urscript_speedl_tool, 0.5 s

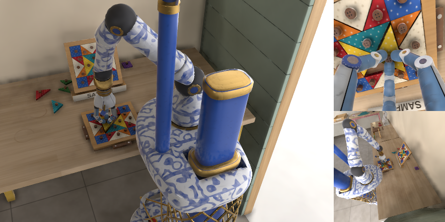R -215 1060 1117, -1 100 -1, -90 -1 44, 8, tips 0 -13 146, 10 6 146, -11 6 146. Base. Camera 1107, 3 67 74, 100 -4 0

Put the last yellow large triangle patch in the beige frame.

speedl(in_tool([0.000, 0.000, 0.025, 0.01, 0.01, -0.01]), a=5)
rq_move(255)
set_thumb([0.000, 0.000, 0.000])
set_index([0.000, 0.000, 0.000])
set_middle([0.000, 0.000, 0.000])
set_base([0.000, 0.000, 0.000])
